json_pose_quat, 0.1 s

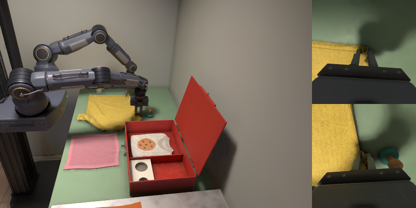R 607 31 17, -4 0 -100, 100 0 -4, 18. L 560 295 14, -7 0 -100, 100 0 -7, 23. Base. Camera 463 -1174 815, 18 84 -51, 98 -16 7
{"right": {"position": [0.607, 0.031, 0.017], "rotation": [0.013, -0.708, -0.706, 0.013], "gripper": 0.018}, "left": {"position": [0.560, 0.295, 0.014], "rotation": [0.024, -0.707, -0.706, 0.026], "gripper": 0.023}, "base": [0.000, 0.000, 0.000]}

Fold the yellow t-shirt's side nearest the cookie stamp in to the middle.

{"right": {"position": [0.604, 0.031, 0.014], "rotation": [0.014, -0.708, -0.706, 0.014], "gripper": 0.014}, "left": {"position": [0.558, 0.295, 0.014], "rotation": [0.024, -0.708, -0.706, 0.026], "gripper": 0.017}}
